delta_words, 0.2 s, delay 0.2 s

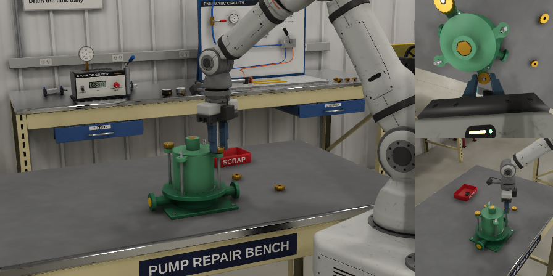R 21 372 1487, 1 100 0, 69 -1 73, 29. Camera 544, -1 23 97, 100 2 0

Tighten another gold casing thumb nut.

R left 2 up 1 cw 39 close 11
